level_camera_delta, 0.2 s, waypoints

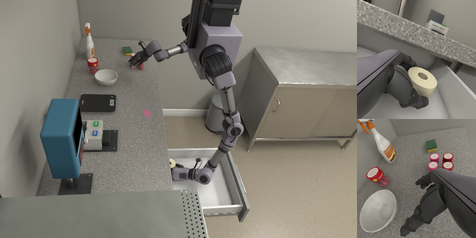R -199 988 1618, -64 68 -35, -14 34 93, 96, tips 15 -12 123, 26 105 124, 5 106 125, -16 106 122, -40 102 103. L 106 1248 978, -50 48 72, 86 18 48, 67, tips 14 -6 124, 24 -89 125, 5 -86 125, -12 -42 57, -28 -39 53. Base. Camera 1281, 8 67 74, 99 -13 0

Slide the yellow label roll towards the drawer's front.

R500500500 L529499502500518500485t501493500i500503500m500503500r500500501l500500500
